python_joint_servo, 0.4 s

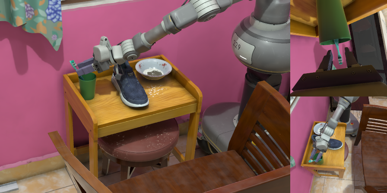R joints -8 94 -42 55 25 -17 30, 804 -195 638, 81 -39 -44, 44 90 1, 40. Torso joints 11. Camera 1359 1437 1641, -39 -74 -55, -90 44 5
arm.servo_j([-0.148, 1.646, -0.728, 0.955, 0.434, -0.305, 0.526])
arm.gripper.move(0.040)
torso.move(0.011)

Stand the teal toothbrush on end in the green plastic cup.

arm.servo_j([-0.182, 1.561, -0.686, 1.103, 0.371, -0.369, 0.545])
